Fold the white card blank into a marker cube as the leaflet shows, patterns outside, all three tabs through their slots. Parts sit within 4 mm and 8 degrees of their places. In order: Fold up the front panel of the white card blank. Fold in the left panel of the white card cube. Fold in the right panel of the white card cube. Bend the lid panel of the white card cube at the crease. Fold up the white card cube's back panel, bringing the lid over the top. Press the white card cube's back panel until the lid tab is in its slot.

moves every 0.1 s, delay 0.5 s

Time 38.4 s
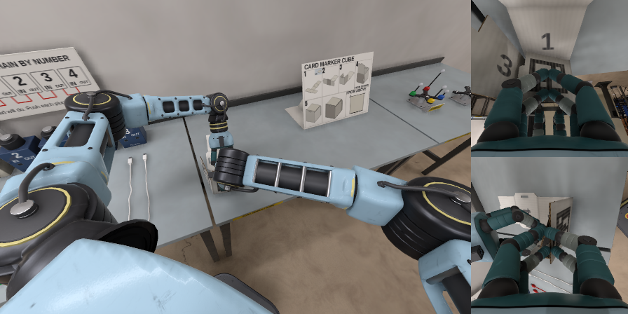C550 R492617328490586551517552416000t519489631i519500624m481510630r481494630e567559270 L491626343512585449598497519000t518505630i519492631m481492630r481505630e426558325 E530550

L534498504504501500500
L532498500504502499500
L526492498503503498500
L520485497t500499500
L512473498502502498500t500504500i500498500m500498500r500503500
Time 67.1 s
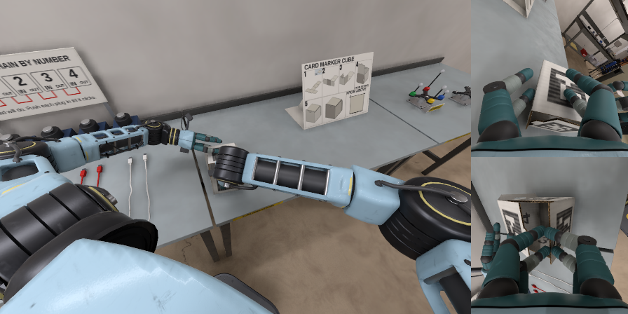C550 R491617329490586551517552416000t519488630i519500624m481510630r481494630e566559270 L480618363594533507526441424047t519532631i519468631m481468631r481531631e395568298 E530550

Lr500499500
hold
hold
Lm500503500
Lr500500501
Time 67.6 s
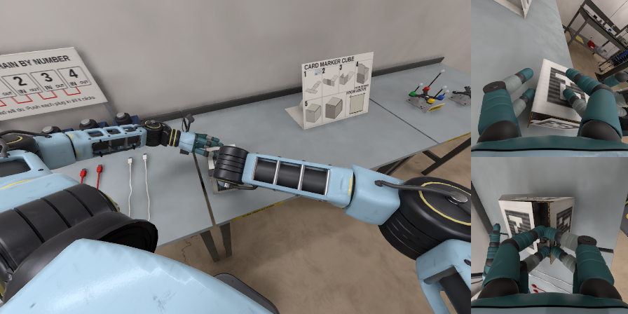C550 R491617329490586551517552416000t519488630i519500624m481510630r481494630e566559270 L481618358591539509528456415047t519532631i519468631m481469631r481531631e392563295 E530550

L500499498
L501499495m500502500
L502499492
L502498491501500500500r500500499e496508490
L502498492502500501500e496510489
L501499494503500501500e497512489
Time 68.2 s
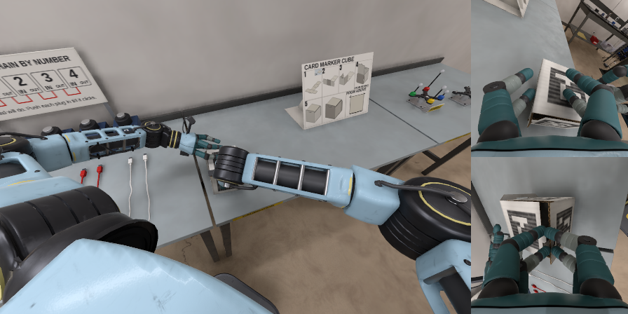C550 R491617329490586551517552416000t519488630i519500624m481510630r481494630e566559270 L481618357591540509527459413047t519532631i519468631m481469631r481531631e392563295 E530550

L501499494504500501500
L501499494m500502499
L501499493r500501500e498508491
L502499492e498509491
R501504500 L502499492e499509492
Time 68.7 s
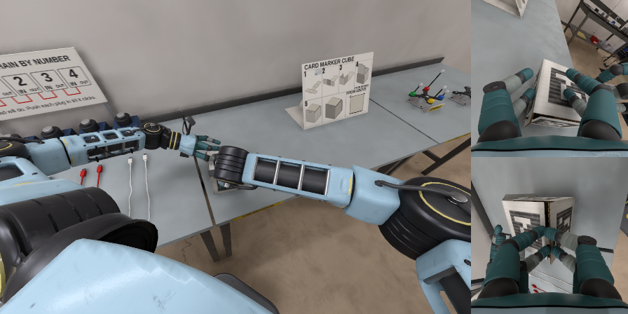C550 R491617329490586551517552416000t519488630i519500624m481510630r481494630e566559270 L482617354591541510528460413047t519532631i519468631m481469631r481532631e390565292 E530550

L502500493
Lm500509500r500501501
Lm500511500r500501501
Lm500513499
Lm500515499
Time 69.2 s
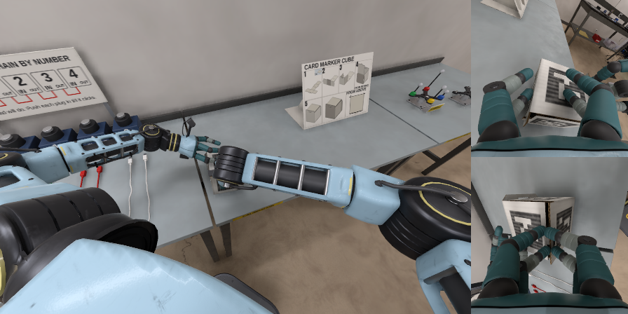C550 R491617329490586551517551416000t519489630i519500624m481510630r481494630e566559270 L482617353591541512528463411047t519532631i519468631m481464631r481531631e390568288 E530550

Lm500516499
Lm500517498
Lm500518498
Lm500519497r500499499
Ri500510506 Lm500520497
Rt500503500 Lm500521497
Lm500521497
R500504501t500503499 Lm500522497
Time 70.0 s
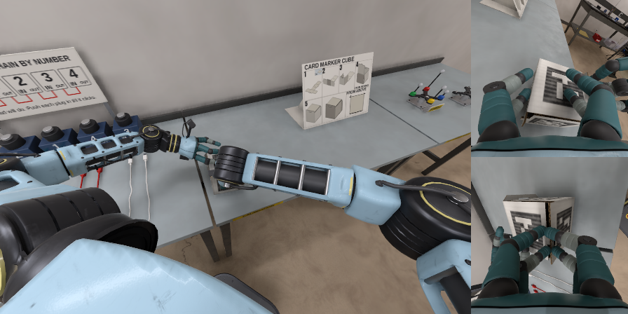C550 R492617329490586550517551416000t519489630i519500624m481511630r481495629e566559270 L482617352590541512528464411047t519532631i519468631m481463631r481533631e390569287 E530550

L501500497500500500500m500522496
L501501497503500500500m500523496
Rt500502499 L502501497504500501500r500498500e500508494
L502501494m500523495e500509493
L503501493e500508493
Lm500523495r500496500
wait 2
Lm500524494r500495501
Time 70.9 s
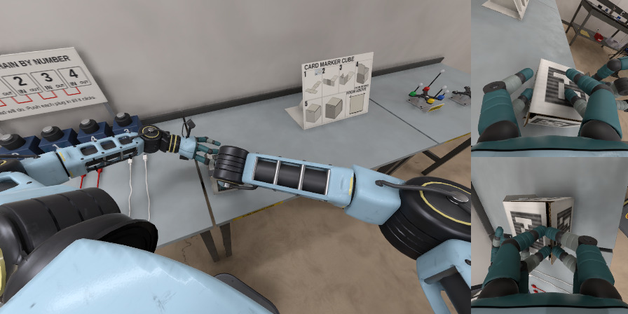C550 R492617329491586550517551416000t519489630i519501624m481512630r481495629e566559270 L482617352590541514529467410047t519532631i519468631m481466631r481534631e390571286 E530550

hold
Lm500525494
L502502497r500494500
R501504501 L502502498499500500500m500526493
R501504500 L501502500498500500500
R501504499 L501502501498499499500r500493500
R501504498 L500502502497499499500
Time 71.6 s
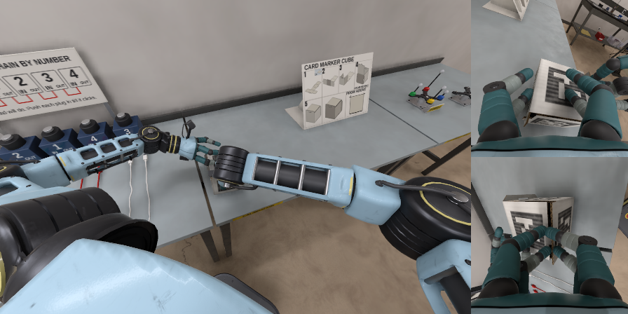C550 R492617329490586550517551416000t519489630i519501624m481513630r481496629e566559270 L482617352590541514529467410047t519532631i519468631m481466631r481534631e390572285 E530550

L500501502497499499500m500524493r500491499
Rt500502499 L500501502497499500500r500490499
Lm500520494r500489498
Lm500517495r500489498
Rt500502499 Lm500516496r500488498
